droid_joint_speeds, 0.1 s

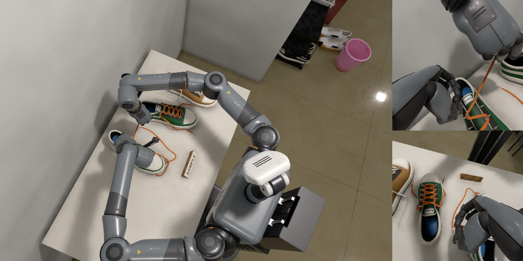R joints 78 41 -70 62 -91 101 56, 598 -144 172, 39 -30 -87, -86 21 -46, 0, tips 17 40 107, 24 49 108, 6 45 64, -14 43 57. L joints 75 54 -73 104 -129 60 -105, 569 8 156, 7 -15 -99, -99 9 -8, 0, tips 17 -39 107, 24 -50 108, 6 -44 68, -13 -41 61. Torso joints 657. Base. Camera 238 274 1452, 8 -35 -93, -86 -50 11

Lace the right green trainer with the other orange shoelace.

[-0.24, -0.12, 0.20, -0.35, 0.31, -0.23, 0.44, 1.00, 0.000, 0.000, 0.000, 0.000, 0.000, 0.000, 0.000, 0.000, 0.000, 0.000, 0.000, 0.000, 0.00, 0.00, 0.00, 0.00, 0.00, 0.00, 0.00, 1.00, 0.000, 0.000, 0.000, 0.000, 0.000, 0.000, 0.000, 0.000, 0.000, 0.000, 0.000, 0.000, 0.000, 0.000, 0.000, 0.00]
